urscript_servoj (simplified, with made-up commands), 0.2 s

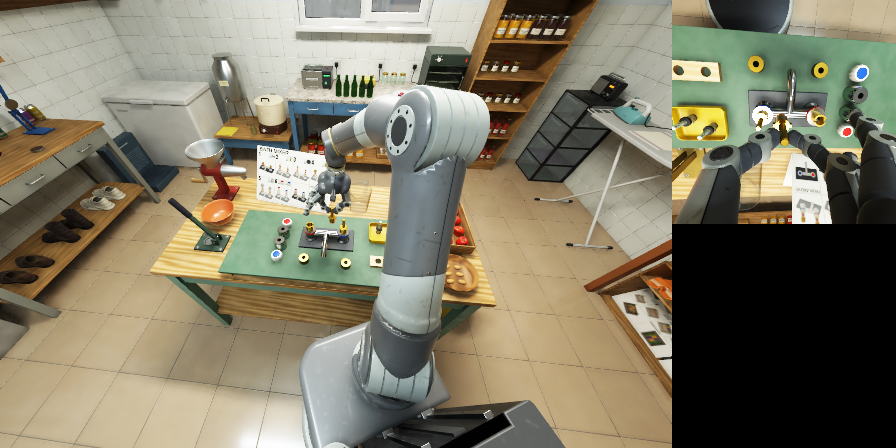R joints 30 25 27 102 -27 63 -82, 594 -55 284, 3 6 -100, 42 90 7, 6, tips 0 -16 175, 30 94 177, 0 14 178, -30 96 176. Torso joints 850. Base. Head -19 49. Camera 13 131 897, 62 -21 -75, -33 -94 0
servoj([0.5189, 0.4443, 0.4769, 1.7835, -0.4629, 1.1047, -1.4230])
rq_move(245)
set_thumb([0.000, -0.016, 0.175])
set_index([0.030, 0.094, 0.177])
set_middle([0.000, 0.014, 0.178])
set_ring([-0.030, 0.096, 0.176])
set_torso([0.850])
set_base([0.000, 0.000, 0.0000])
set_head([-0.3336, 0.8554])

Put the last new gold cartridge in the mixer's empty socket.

servoj([0.4370, 0.5146, 0.4945, 1.6822, -0.5164, 1.1444, -1.3367])
rq_move(255)
set_thumb([0.000, -0.004, 0.170])
set_middle([0.000, -0.006, 0.169])
set_base([0.000, 0.000, 0.0004])
set_head([-0.3320, 0.8566])
